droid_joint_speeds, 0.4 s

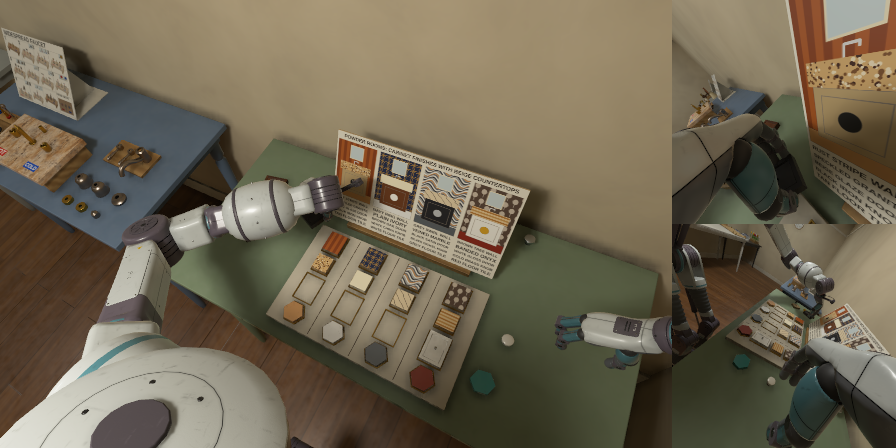R joints 94 80 -86 100 122 -69 -74, 567 -441 202, -1 -1 -100, 7 100 -1, 70, tips 22 12 153, 34 103 155, 9 103 154. L joints 68 47 -63 105 30 -109 110, 692 313 92, 0 1 -100, -42 -91 -1, 52, tips 21 -22 153, 33 -95 155, 9 -95 154. Torso joints 521. Base. Camera 160 -197 1143, 41 35 -84, 49 -86 -13

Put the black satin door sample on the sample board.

[0.00, 0.00, 0.00, 0.00, 0.00, 0.00, 0.00, 0.40, 0.000, 0.000, 0.000, 0.000, 0.000, 0.000, 0.000, 0.000, 0.000, -0.01, 0.12, -0.13, 0.32, -0.06, 0.29, -0.35, 0.69, -0.001, 0.008, 0.003, 0.001, -0.005, 0.000, -0.001, -0.004, 0.002, 0.001, 0.000, 0.000, 0.000]
